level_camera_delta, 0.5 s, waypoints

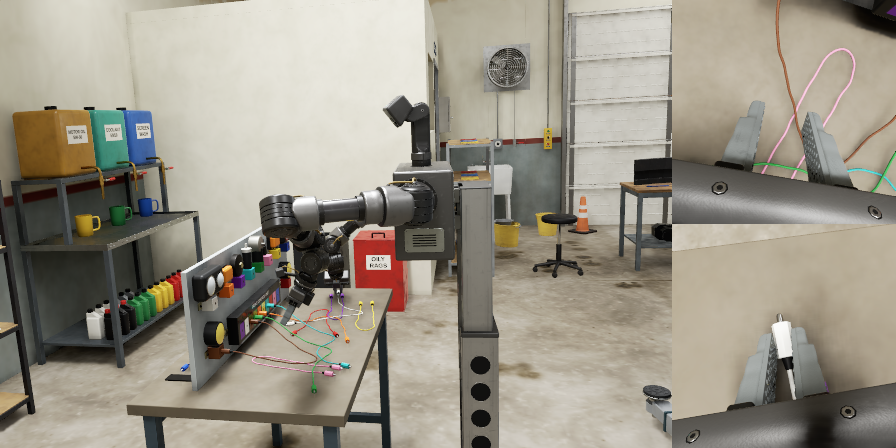R -29 765 2587, 4 80 60, 100 0 -6, 14. L -188 600 1757, -49 87 8, 15 0 99, 33. Base. Camera 1584, -1 17 98, 100 5 0

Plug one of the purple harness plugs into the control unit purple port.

R500498498500499500519 L500500499
